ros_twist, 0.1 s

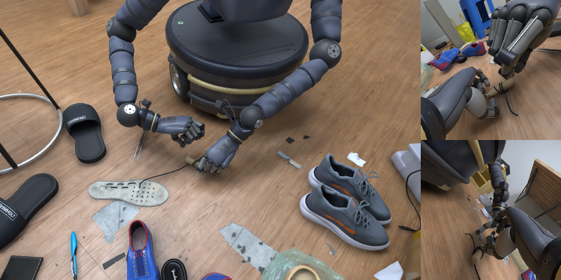R 323 -292 79, 45 45 -77, 19 80 57, 12, tips 18 28 106, 18 66 108, 6 43 74, -10 40 66, -21 39 60. L 380 -284 18, -16 -30 -94, -53 83 -18, 19, tips 17 -23 107, 17 -70 108, 6 -43 74, -10 -41 66, -22 -40 60. Camera 835 -517 765, -56 30 -77, 40 91 7

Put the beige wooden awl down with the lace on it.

right_twist: {linear: {x: 0.087, y: -0.147, z: 0.151}, angular: {x: 0.00, y: 0.01, z: -0.16}}
right_gripper: {position: 0.012}
right_thumb: {thumb_x: 0.000, thumb_y: 0.000, thumb_z: 0.000}
right_index: {index_x: 0.000, index_y: 0.000, index_z: 0.000}
right_middle: {middle_x: 0.000, middle_y: 0.000, middle_z: 0.000}
right_ring: {ring_x: 0.000, ring_y: 0.000, ring_z: 0.000}
right_little: {little_x: 0.000, little_y: 0.000, little_z: 0.000}
left_twist: {linear: {x: 0.049, y: 0.087, z: 0.147}, angular: {x: -0.16, y: 0.16, z: 0.13}}
left_gripper: {position: 0.019}
left_thumb: {thumb_x: 0.000, thumb_y: 0.000, thumb_z: 0.000}
left_index: {index_x: 0.000, index_y: 0.000, index_z: 0.000}
left_middle: {middle_x: 0.000, middle_y: 0.000, middle_z: 0.000}
left_ring: {ring_x: 0.000, ring_y: 0.000, ring_z: 0.000}
left_little: {little_x: 0.000, little_y: 0.000, little_z: 0.000}
